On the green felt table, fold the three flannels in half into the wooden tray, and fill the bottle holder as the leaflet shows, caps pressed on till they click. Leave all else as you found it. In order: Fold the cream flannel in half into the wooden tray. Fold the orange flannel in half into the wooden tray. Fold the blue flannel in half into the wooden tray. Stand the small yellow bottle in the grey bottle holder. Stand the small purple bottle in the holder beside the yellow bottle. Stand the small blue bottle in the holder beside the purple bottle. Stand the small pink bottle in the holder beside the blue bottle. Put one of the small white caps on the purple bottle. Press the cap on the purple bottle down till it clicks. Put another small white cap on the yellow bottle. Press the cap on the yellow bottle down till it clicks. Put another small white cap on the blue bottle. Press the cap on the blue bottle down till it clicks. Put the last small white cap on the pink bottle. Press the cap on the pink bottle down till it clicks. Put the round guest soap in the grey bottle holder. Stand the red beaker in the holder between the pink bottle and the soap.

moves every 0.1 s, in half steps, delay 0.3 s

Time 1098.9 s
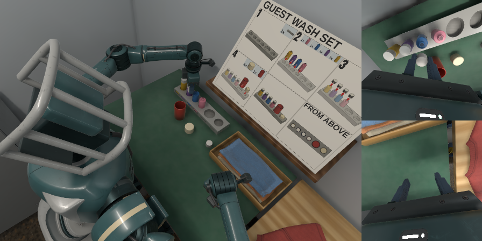C554 R541706316514599510561500421064e540650235 L521708447500600500510500400027e447659440

hold
L504502501
hold
hold
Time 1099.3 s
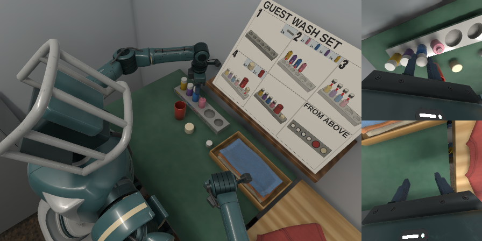C554 R541706316514599510561500421064e540650235 L526711448500600500510500400027e452659437

hold
L500502500
L500504500
L500506500
L500506500
L500508500
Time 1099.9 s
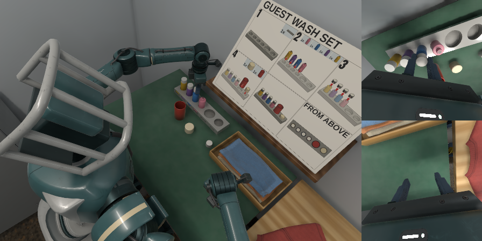C554 R541706316514599510561500421064e540650235 L526711448500600500510500400027e452659437

L500510500
L500510500
L500508500
L500508500
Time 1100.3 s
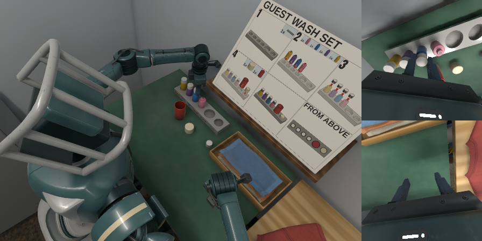C554 R541706316514599510561500421064e540650235 L526712448500600500510500400027e452660437

L500510500
L500510500
L500500500
hold
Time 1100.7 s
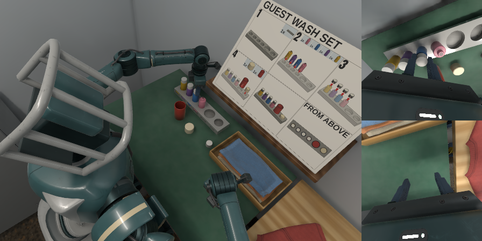C554 R541706316514599510561500421064e540650235 L526715448500600500510500400027e452661437

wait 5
L500500500498500499500
L500500500498500499510
L500500500500500500508
L500498500
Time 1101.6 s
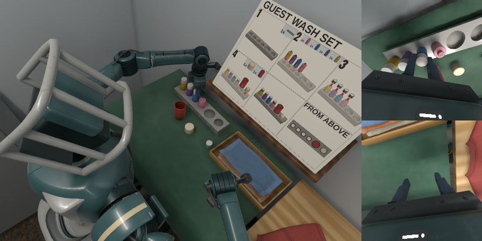C554 R541706316514599510561500421064e540650235 L526715448500600500510500400027e452661437

L500494500
L500488500
L500482500
L500482500
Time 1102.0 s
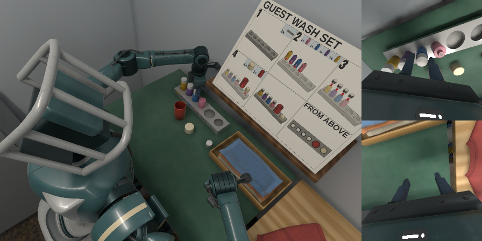C554 R541706316514599510561500421064e540650235 L526714448500600500510500400035e452661437

L500484500
L500486500
L500490500
hold
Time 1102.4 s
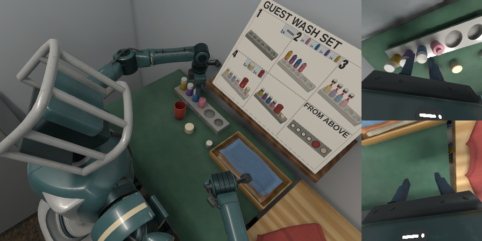C554 R541706316514599510561500421064e540650235 L526711448500600500510500400035e452660437

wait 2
L500500500499500502488
L500502500499500502477
hold
L500502500500500500477
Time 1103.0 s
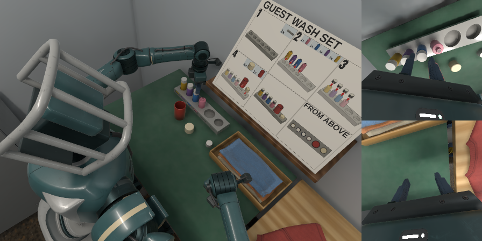C554 R541706316514599510561500421064e540650235 L526709448500600500510500400035e453659437

hold
hold
L500502500
L500506500
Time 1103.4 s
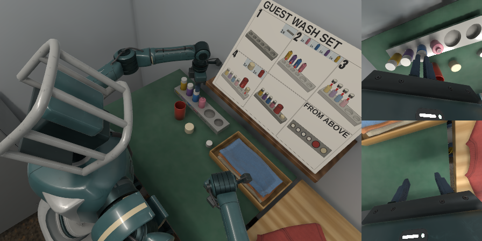C554 R541706316514599510561500421064e540650235 L526709448499600499510499400005e453659437

L500508500
L499506502
hold
L500502500
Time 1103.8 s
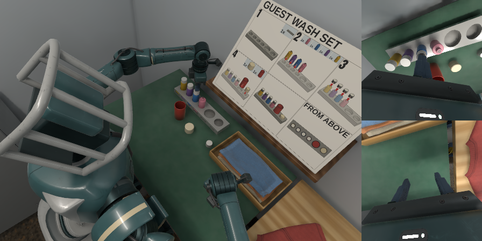C554 R541706316514599510561500421064e540650235 L526710448500600499510499401000e453660437

hold
hold
hold
L500508500
L500514500
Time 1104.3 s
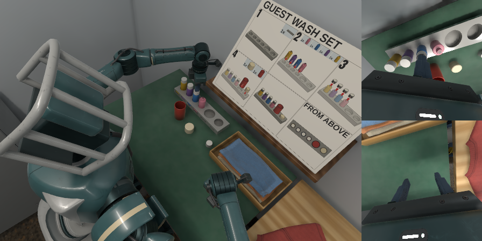C554 R541706316514599510561500421064e540650235 L526711448500600499510500401000e453660437

L500518500
L500524500
L500530500
L500536500
L499540502
L499542502
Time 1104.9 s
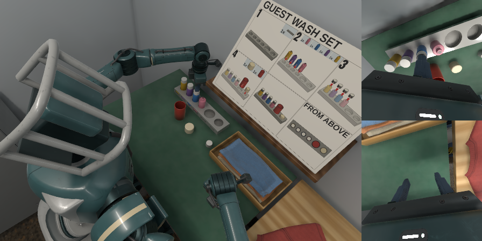C554 R541706316514598511561500421064e540650235 L526711448500600500510500401000e453660437

L499546502
L499548502
hold
L499550502
hold
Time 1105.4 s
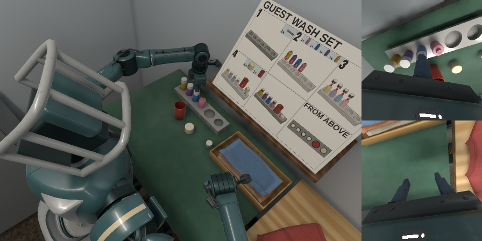C554 R541706315514598511561500421064e540650235 L527711448501600500510500400000e453660436

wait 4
L497538501
L497528501
L499516502
L499504502499500502510
L498488499500500500507
L497476498500500500510
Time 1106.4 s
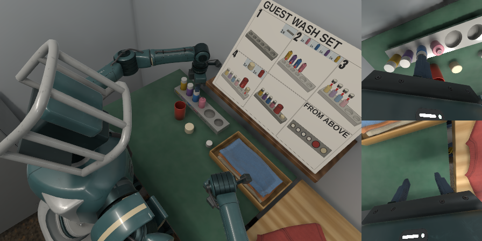C554 R541706316514599510561500421064e540650235 L526711448500600500510500400000e453660436

L489474488501502498500
L482484476502504497505
L476492467503506495500
L474496463503506495504
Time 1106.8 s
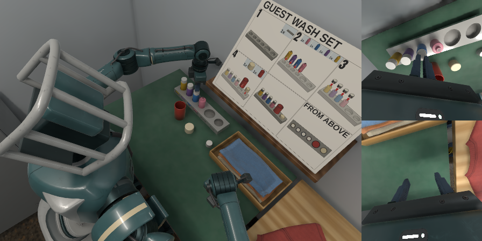C554 R541705316514599510561500421064e540650235 L525707447500600500509500400010e451659438

L472500462502506497500
L473502461502508497505
L476502457503508495500e471496514
L476500453506508494505e476498511
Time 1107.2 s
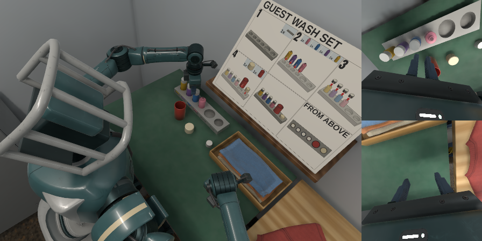C554 R541705316514599510561500421064e540650235 L521706440503600502505502400017e445660441

L477500448505510496500e480500508
L479502448503510495505e487502506
L482506447505512496500
L483504446505512496505
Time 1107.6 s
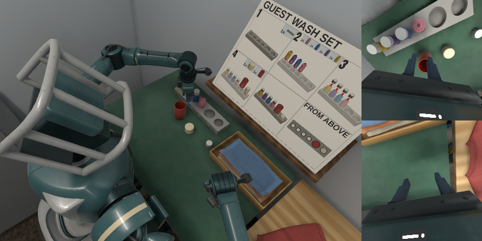C554 R541705316514599510561500421064e540650235 L515706430507600506499506400027e439660444

L485510440505512496500
L489516437504514498505
L494522433504514498500
L500526435504514498504
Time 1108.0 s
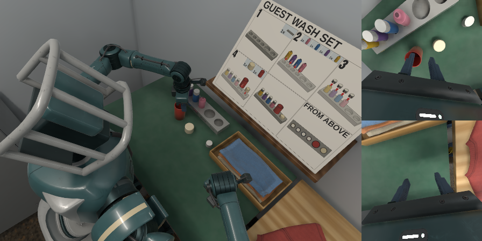C554 R541706316514599510561500421064e540650235 L511707417512599509490510401037e438661445

L508528441503514499500
L517526449503514499500
L527528456502514501500
L533530462502514501500
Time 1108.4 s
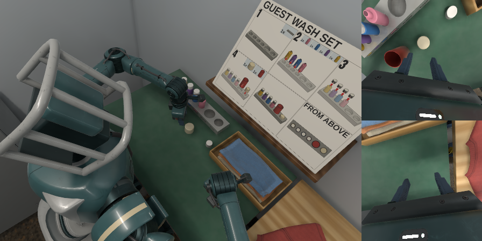C554 R541706316514599510561500421064e540650235 L511712403514598511479513403046e443664442

L535530466501512503500
L537530467501512503500
L536528471501510503500
L533524476501508503500e532504473
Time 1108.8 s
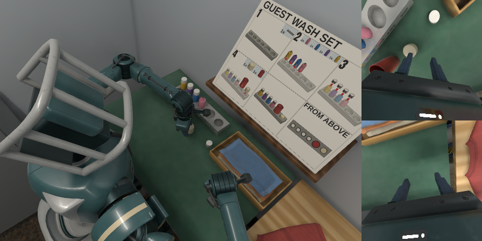C554 R541706316514599510561500421064e540650235 L517719394514598510469514406046e452667436

L532520481499506502500e527498477
L533516486499506502500e524502478
L534514492498506503500
L535512497498504503500
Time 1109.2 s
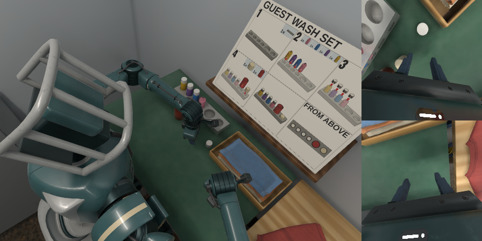C554 R541706316514599510561500421064e540650235 L525724389512599510463514408046e460668430

L536510500498502503500
L533508501498502503500
L521506502496502502500
hold
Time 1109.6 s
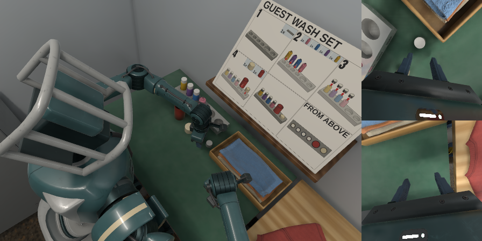C554 R541706316514599510561500421064e540651235 L532727388510599508460512409046e464669426

hold
L500498500
hold
hold
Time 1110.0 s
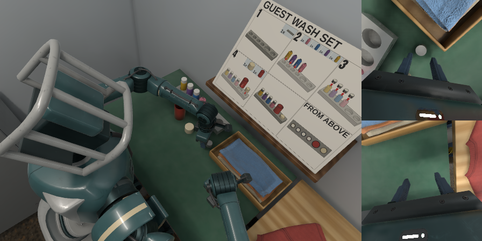C554 R541706316514599510561500421064e540651235 L535728388509599506459509409046e466670423

L506502499499500502500
L511504498497500505500
L516508498496498507500
L514510500496498507497
L513514499496500507500
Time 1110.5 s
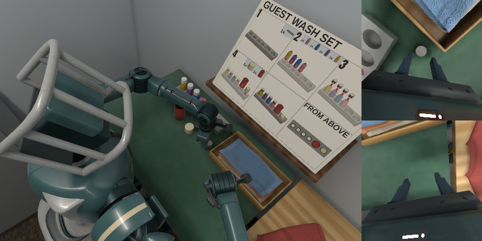C554 R541706316514599510561500421064e540651235 L536728388507600505459508409046e467670422

L511516498496500507496
L508518498497500505500
L504518501498500503500
L502512501
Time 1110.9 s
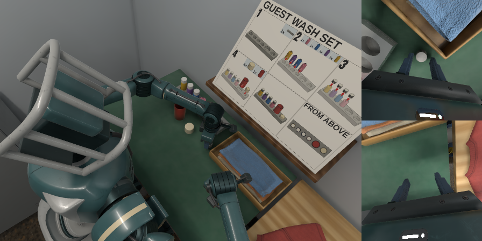C554 R541706316514599510561500421064e540651235 L539731388502600502459502409041e470671418

hold
hold
L500500500500500500460
hold
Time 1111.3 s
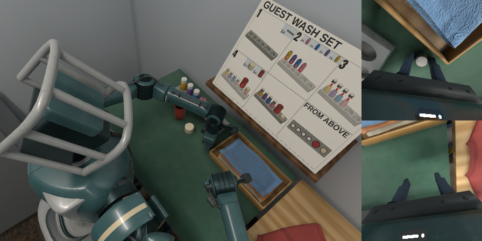C554 R541706316514599510561500421064e540651235 L540733388500600501459501409041e471673416

hold
hold
hold
hold
hold
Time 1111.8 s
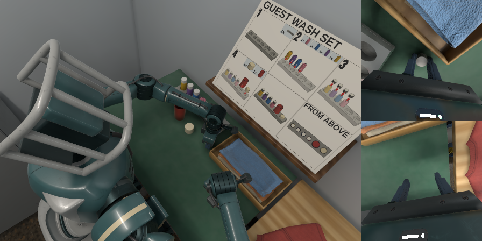C554 R541706316514599510561500421064e540651235 L540733388500600501459501409027e471673416

hold
L500496500501500498500
L500492500503500495500
L497492501506500492500
L496492502506500492500
L495490504506498492500
L492486504506498492500
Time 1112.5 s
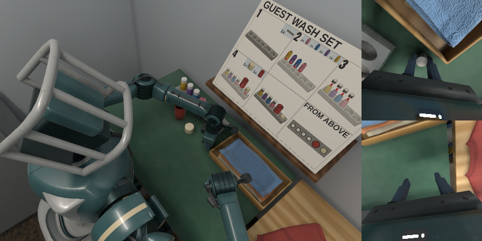C554 R541706316514599510561500421064e540651235 L540732388503600502459503409027e470672418

L488484507506498492500
L483484508507498490500
L473480511508494488500
L464476514508492488500
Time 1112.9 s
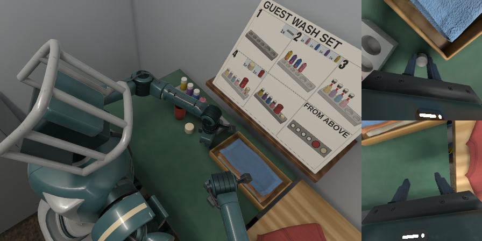C554 R541706316514599510561500421064e540651235 L538730388509599507461510409027e467671421

L458474523507492490500e463478541
L457470529506490492500e462478539
L460468536502490494500
L465468542499490497500
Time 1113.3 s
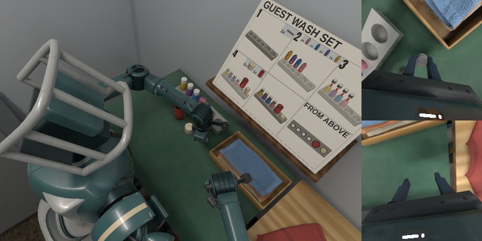C554 R541706316513599510561500421064e540650235 L532725391518598513466518408027e461668429

L465466546498488499500
L465466546498488499500
L466470547497488498500
L471474548496488499500
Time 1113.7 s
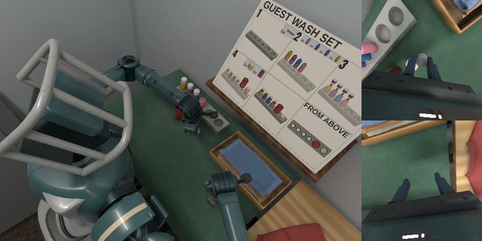C554 R541706316513599510561500421064e540650235 L524719398521597515473521406027e454666435

L481476554496486502500
L492478562495486504500
L506484564493488507500
L514488562493490507500
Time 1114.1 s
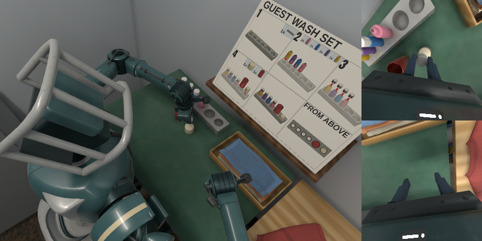C554 R541706316514599510561500421064e540650235 L517712408521597515482519403027e444663442

L523492552491490506500e507490497
L527496542491490506500e517492492
L531500537493492507500e525494488
L531502533494494508500
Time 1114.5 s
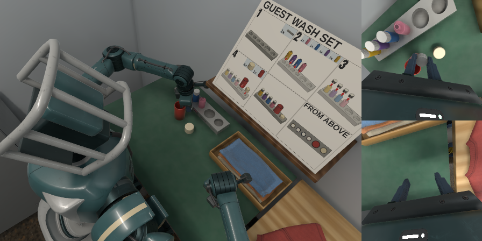C554 R541706316514599510561500421064e540650235 L518708423514598511491512401027e441661443

L531500530494494508500
L528500526493494507500
L526502522494494508500
L524502518496494507500
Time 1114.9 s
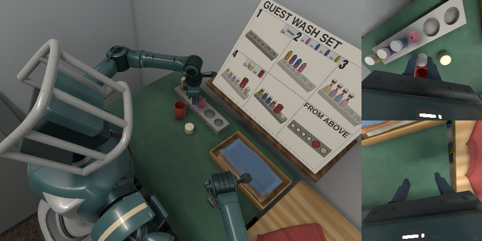C554 R541706316514599510561500421064e540650235 L525708431508600506497506400027e448660440

L523504515497494505500
L520506513498496503500
L519510511498496503500
L518512509499496502500
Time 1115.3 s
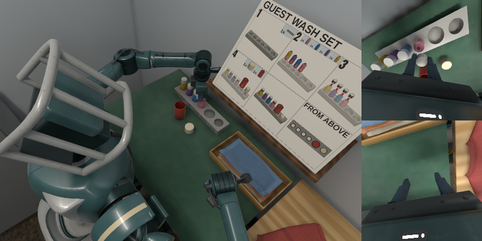C554 R541706316514599510561500421064e540650235 L530708436502600501501501400027e455659435

hold
L503502502500498500500
L500500500
hold
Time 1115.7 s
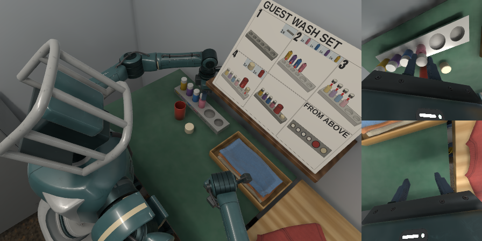C554 R541706316514599510561500421064e540650235 L534711438500600500504500400027e460660431

hold
L500502500
L497504501
L497504501
L499504502
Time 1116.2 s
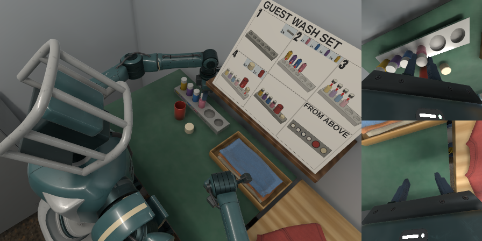C554 R541706316514599510561500421064e540650235 L534711438500600500505500400027e460660431

L500506500
L500510500
L500510500
L500510500
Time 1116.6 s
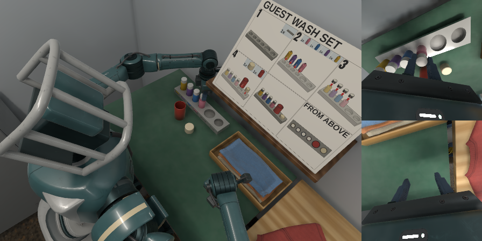C554 R541706316514599510561500421064e540650235 L534711439500600500505500400027e459660431

L500508500
L500508500
L500510500
L500510500
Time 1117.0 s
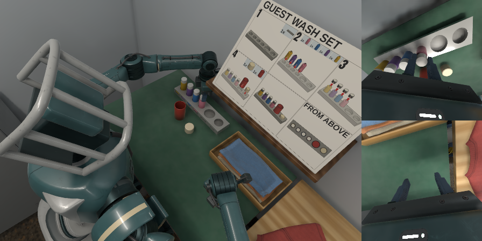C554 R541706316514599510561500421064e540650235 L534714439500600500505500400027e459661431

L500500500
hold
hold
hold
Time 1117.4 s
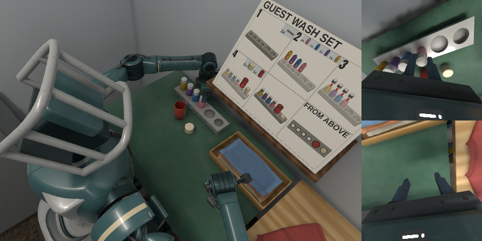C554 R541706316514599510561500421064e540650235 L534715439500600500505500400027e459662431

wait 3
L500500500500500500510
L500500500500502500508
hold
L500494500
L500488500
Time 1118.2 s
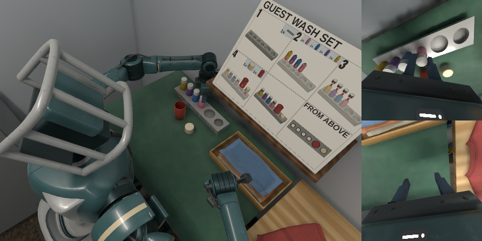C554 R541706316514599510561500421064e540650235 L534714439500600500504500400032e459662431

L500482500
L500482500
L500484500
L500486500
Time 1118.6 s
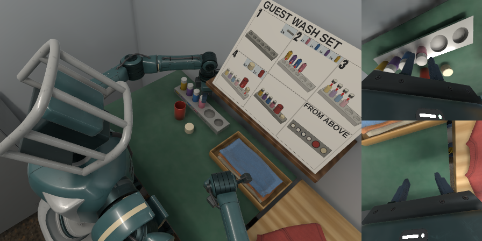C554 R541706316514599510561500421064e540650235 L534713439500600500504500400035e459661431

hold
hold
L500500500
hold
